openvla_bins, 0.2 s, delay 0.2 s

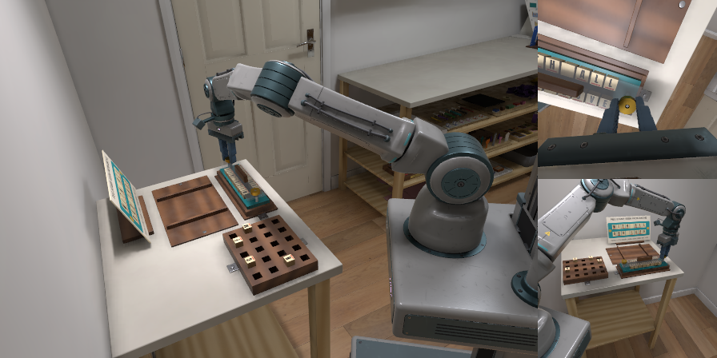R -125 -67 1204, 8 86 51, -74 -29 61, 24. Base. Camera 615, -8 -86 -51

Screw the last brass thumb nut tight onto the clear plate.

128 128 128 136 198 170 0 128 128 128
